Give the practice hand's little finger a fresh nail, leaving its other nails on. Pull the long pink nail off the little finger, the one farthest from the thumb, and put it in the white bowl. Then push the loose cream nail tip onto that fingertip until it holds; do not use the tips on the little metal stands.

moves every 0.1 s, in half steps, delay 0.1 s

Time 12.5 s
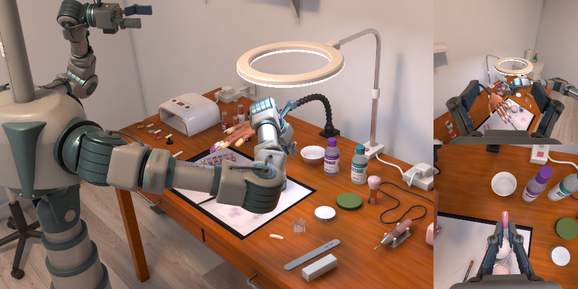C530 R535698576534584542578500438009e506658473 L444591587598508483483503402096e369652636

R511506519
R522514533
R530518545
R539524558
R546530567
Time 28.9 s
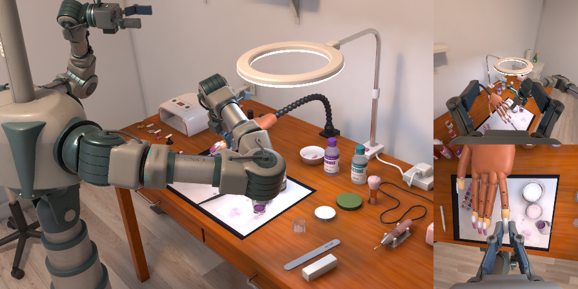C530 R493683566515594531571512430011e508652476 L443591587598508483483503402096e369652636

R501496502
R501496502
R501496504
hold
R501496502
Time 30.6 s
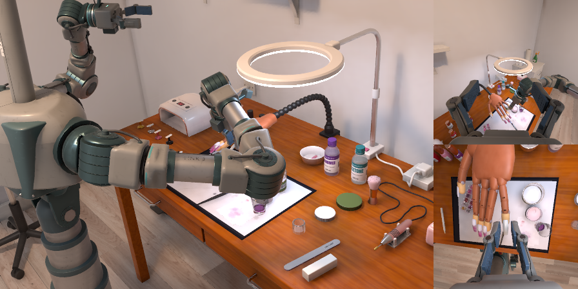C530 R494682567515594531571511430021e508651477 L443591587598508483482503402096e369652636

R486504490
R485506488
R486508490
R492506494
R497504499
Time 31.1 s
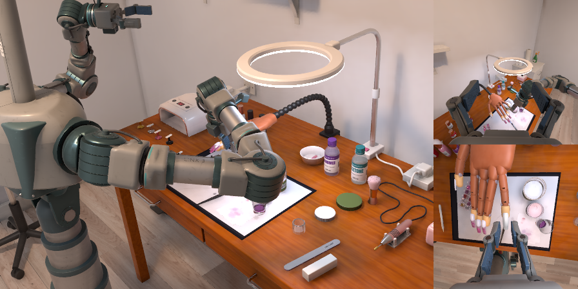C530 R491684565515594531571511430021e508652475 L443591587598508483482503402096e369652636

R498502501
hold
hold
hold
R497498499500500500493
hold
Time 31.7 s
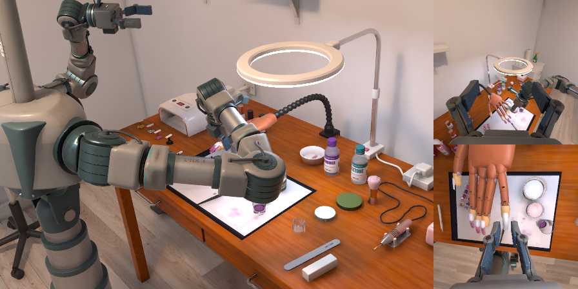C530 R491685565515594531571511430021e508653475 L443591587598508483482503402096e369652636

hold
hold
R497496499500500500486
hold
hold
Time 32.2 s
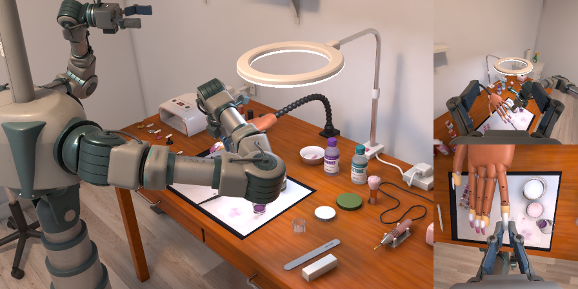C530 R491685565515594531571511430010e508653475 L443591587598508483482503402096e369652636

hold
R498496501
R499496503
R501496504
hold
R504494505
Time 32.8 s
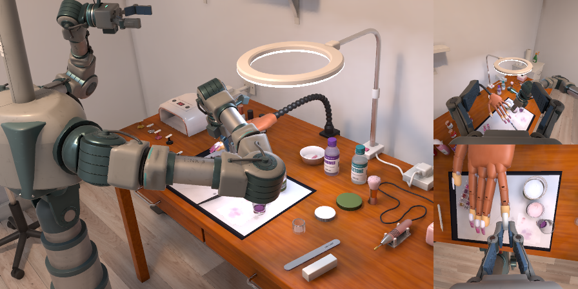C530 R491685565515594530571511430009e508653475 L443591587598508483482503402096e369652636

R504494507
R504496507
hold
hold
hold
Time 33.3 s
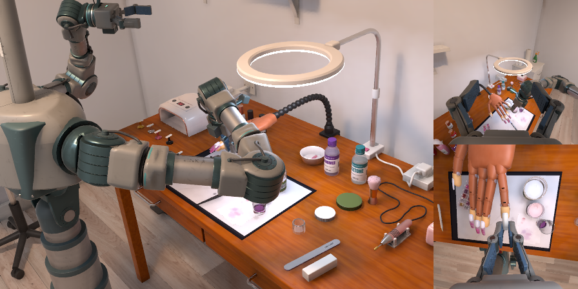C530 R492685565515594530571511430009e508653476 L443591587598508483482503402096e369652636

R501496502
R498496501
R497496497
R495498498
hold
R495496498
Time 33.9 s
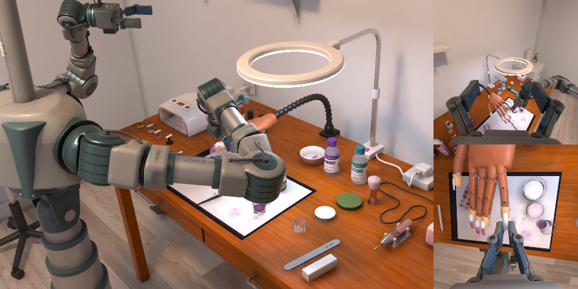C530 R492685565515594531571511430009e508653475 L444591587598508483483503402096e369652636

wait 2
R497496499500500500517
hold
R491494492
R480492484500500500520
R470482474e501488491
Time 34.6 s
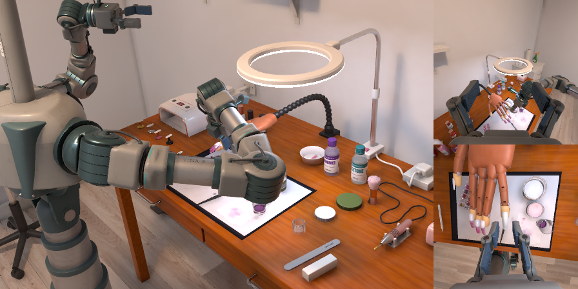C530 R491685565515594531570511430026e508653475 L443591587598508483482503402096e369652636

R464472468
R464470468
R467472473
R475476481
R483482487
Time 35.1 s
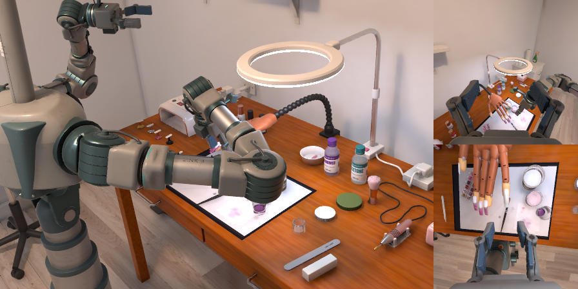C530 R483680557515594531571511430045e508650471 L443591587598508483482503402096e369652636

R489490491
R492492494
R495494498
hold
hold
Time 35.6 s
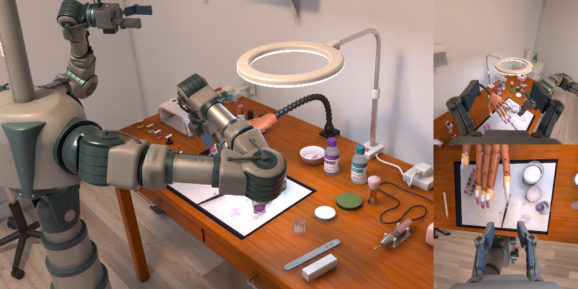C530 R480677555515594531570511430045e508649471 L443591587598508483482503402096e369652636

hold
hold
hold
hold
hold
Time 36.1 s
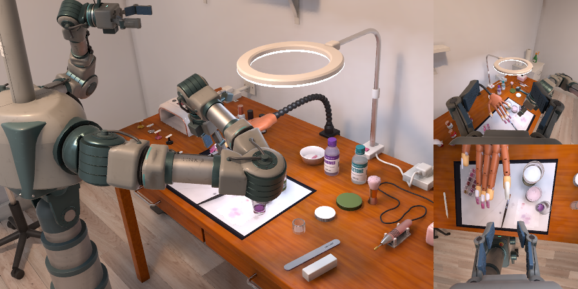C530 R480677555515594531570511430045e508649471 L443591587598508483482503402096e369652636

hold
hold
hold
hold
hold
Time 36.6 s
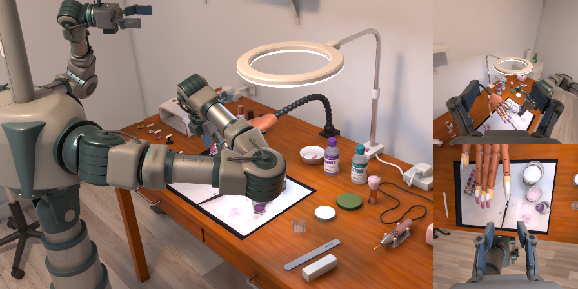C530 R480677555515594531570511430045e508649471 L443591587598508483482503402096e369652636

done
